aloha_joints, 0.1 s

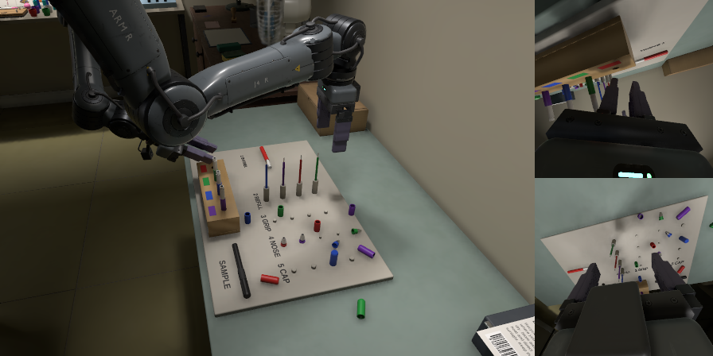R joints 12 -6 -25 87 -2 -100 28, 461 -37 983, 0 0 -100, 0 -100 0, 94. L joints -21 23 -74 90 68 -8 -5, 201 98 880, 85 -5 -52, 29 87 39, 23. Torso joints 638. Base. Camera 176 -724 1409, 17 78 -60, 98 -20 0
[-0.369, 0.406, -1.297, 1.566, 1.181, -0.148, -0.083, 0.24, 0.210, -0.107, -0.438, 1.514, -0.035, -1.749, 0.484, 1.00, 0.638, 0.000, 0.000, 0.000]

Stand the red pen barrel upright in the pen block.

[-0.305, 0.451, -1.237, 1.725, 1.163, -0.523, -0.474, 0.28, 0.210, -0.107, -0.437, 1.513, -0.035, -1.748, 0.484, 1.00, 0.639, 0.000, 0.000, 0.001]
